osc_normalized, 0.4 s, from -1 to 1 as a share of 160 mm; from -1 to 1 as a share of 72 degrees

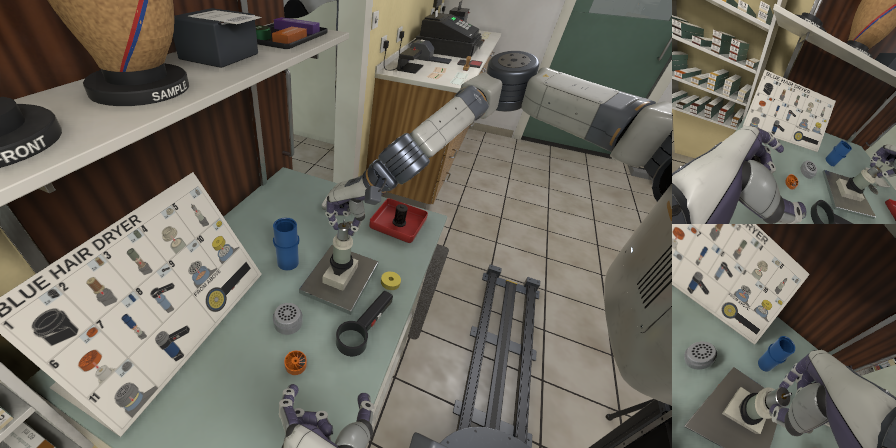R 600 -95 176, 0 1 -100, 100 1 0, 12, tips 16 28 124, 15 64 125, 7 45 63, -10 43 56, -22 42 51. L 449 277 233, 30 -81 -50, -94 -35 0, 52, tips 15 -1 124, 15 -92 125, 6 -43 75, -10 -40 66, -22 -39 59. Base. Camera 364 458 688, 32 -70 -64, -90 -44 3

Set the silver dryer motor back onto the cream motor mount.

[-0.001, 0.000, -0.058, 0.000, 0.000, 0.000, 1.00, 0.000, 0.000, 0.000, 0.000, 0.000, 0.000, 0.000, 0.000, 0.000, 0.000, 0.000, 0.000, 0.000, 0.000, 0.000, 0.000, 0.000, 0.000, 0.000, 0.000, 0.000, -0.09, 0.000, 0.000, 0.000, 0.000, 0.000, 0.000, 0.000, 0.000, 0.000, 0.000, 0.000, 0.000, 0.000, 0.000, 0.000, 0.000, 0.000, 0.000]
